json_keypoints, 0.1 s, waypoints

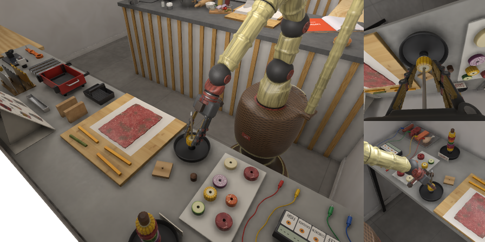R 619 6 78, 50 0 -87, -2 100 -1, 46. Base. Camera 1024 493 759, -43 -59 -68, -78 62 -4
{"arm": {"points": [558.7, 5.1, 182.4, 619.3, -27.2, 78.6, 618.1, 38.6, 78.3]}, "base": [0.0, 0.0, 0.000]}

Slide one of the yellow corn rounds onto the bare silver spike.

{"arm": {"points": [559.2, 6.0, 181.9, 620.2, -37.1, 78.6, 618.6, 48.8, 77.5]}, "base": [-0.1, 0.0, 0.000]}
